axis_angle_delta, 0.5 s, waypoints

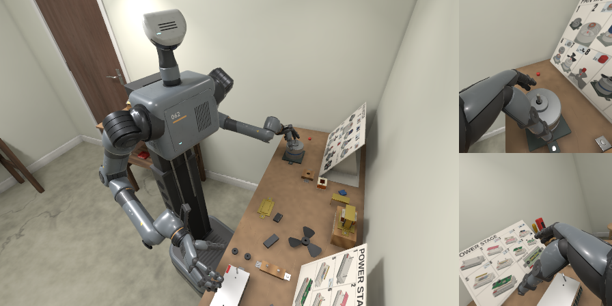R 463 -240 211, 77 50 -39, 61 -76 22, 96, tips 17 -13 122, 29 106 123, 6 107 125, -18 107 121. L 261 565 98, 44 13 -89, 28 -96 0, 96, tips 17 13 122, 29 -107 123, 6 -106 125, -13 -40 66. Base. Camera 746 -434 897, -56 55 -62, 74 67 -7

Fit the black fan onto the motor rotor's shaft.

right position: 0.0 0.0 0.0; index: 0.0 0.0 0.0; ring: 0.0 0.0 0.0
left position: -2.7 -0.8 6.8; rotation: 0.10 0.88 -0.46 0.1; gripper: 9.6; thumb: 0.0 0.0 0.0; index: 0.0 0.0 0.0; middle: 0.0 0.1 0.0; ring: 0.0 0.0 0.0
base: 0.0 0.0 0.0
